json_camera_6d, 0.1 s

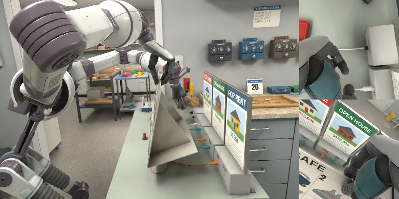R 46 -79 900, -8 97 24, 100 8 -1, 0, tips 23 44 152, 31 60 153, 6 62 153. L 222 51 1288, 42 84 -33, 19 -44 -88, 12, tips 24 -35 133, 26 -82 136, 9 -54 93. Base. Camera 517, -5 -97 -25
{"right": {"position": [0.046, -0.079, 0.900], "rotation": [0.033, -0.240, 0.970, 0.996, 0.084, -0.013], "gripper": 0.000, "thumb": [0.023, 0.044, 0.152], "index": [0.031, 0.060, 0.153], "middle": [0.006, 0.062, 0.153]}, "left": {"position": [0.222, 0.051, 1.288], "rotation": [0.887, -0.307, 0.343, 0.187, -0.441, -0.878], "gripper": 0.012, "thumb": [0.024, -0.035, 0.133], "index": [0.026, -0.082, 0.136], "middle": [0.009, -0.054, 0.093]}, "base": [0.000, 0.000, 0.000]}

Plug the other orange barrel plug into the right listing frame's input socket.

{"right": {"position": [0.055, -0.078, 0.944], "rotation": [0.048, -0.248, 0.968, 0.996, 0.085, -0.028], "gripper": 0.000, "thumb": [0.026, 0.074, 0.140], "index": [0.029, 0.043, 0.144], "middle": [0.007, 0.053, 0.149]}, "left": {"position": [0.222, 0.051, 1.289], "rotation": [0.887, -0.308, 0.343, 0.186, -0.442, -0.877], "gripper": 0.012, "thumb": [0.024, -0.035, 0.133], "index": [0.026, -0.081, 0.135], "middle": [0.008, -0.055, 0.092]}, "base": [0.000, 0.000, 0.000]}
